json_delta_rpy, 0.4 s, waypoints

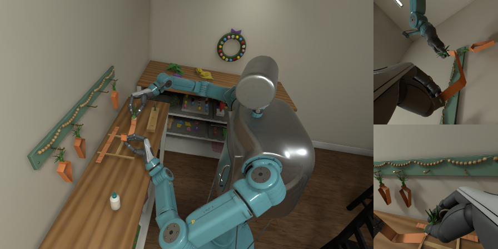R 590 -170 221, 5 73 -68, 100 -2 5, 2, tips 16 37 124, 21 56 125, 4 53 125. L 582 -10 179, 99 -11 4, 11 74 -66, 0, tips 16 -42 123, 21 -52 124, 4 -53 124. Base. Camera 362 623 825, -3 -79 -62, -99 -8 14

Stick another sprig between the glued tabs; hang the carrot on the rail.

{"right": {"position": {"x": -0.3, "y": -8.2, "z": -15.1}, "rotation": {"roll": 4.5, "pitch": 0.1, "yaw": -1.1}, "grip": 0.00, "thumb": {"thumb_x": 0.5, "thumb_y": 7.7, "thumb_z": -2.7}, "index": {"index_x": -0.1, "index_y": -4.5, "index_z": -1.8}, "middle": {"middle_x": 0.3, "middle_y": -1.9, "middle_z": -1.1}}, "left": {"thumb": {"thumb_x": 4.0, "thumb_y": -31.0, "thumb_z": -17.0}, "index": {"index_x": -2.0, "index_y": 21.7, "index_z": -12.1}, "middle": {"middle_x": -0.1, "middle_y": 7.1, "middle_z": -4.7}}}
